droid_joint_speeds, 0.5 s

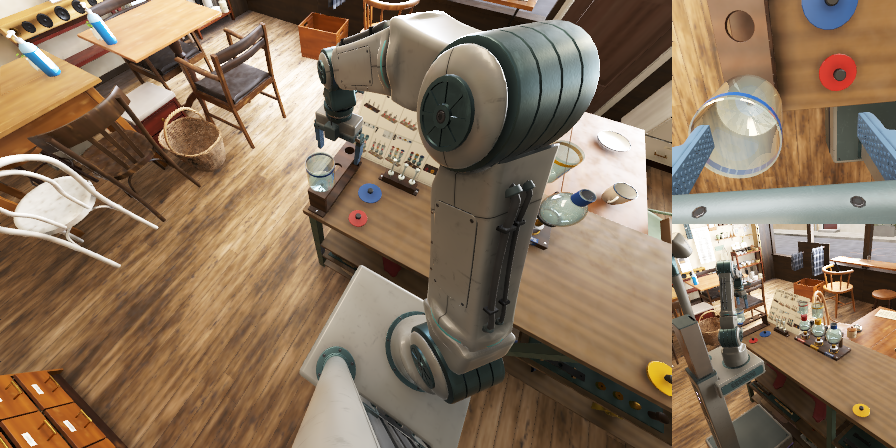R joints -49 28 4 91 -3 62 54, 390 423 1040, 0 -1 -100, 0 -100 1, 110. Torso joints 529. Base. Camera -22 183 1520, 39 23 -89, 52 -86 0

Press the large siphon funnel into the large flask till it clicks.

[-0.14, 0.15, 0.02, -0.15, -0.02, 0.00, 0.17, 0.00, 0.000, 0.000, 0.000, 0.000]
